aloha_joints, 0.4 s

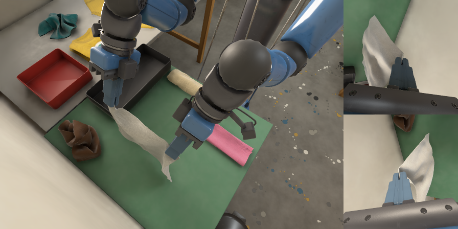R joints -12 28 104 -3 -101 -75, 647 -105 1104, 51 6 -86, -86 8 -51, 2. L joints -12 25 104 3 -94 -68, 653 86 1091, 56 -16 -81, 83 21 52, 2. Torso joints 748. Base. Camera 763 158 1503, -38 -28 -88, -60 80 1
[-0.204, 0.444, 1.813, 0.048, -1.638, -1.189, 0.02, -0.212, 0.489, 1.819, -0.050, -1.766, -1.314, 0.02, 0.748, 0.000, 0.000, 0.000]

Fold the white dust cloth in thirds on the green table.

[-0.243, 0.496, 1.773, -0.084, -1.705, -1.317, 0.03, -0.226, 0.503, 1.779, -0.102, -1.736, -1.375, 0.03, 0.748, 0.000, 0.000, 0.000]
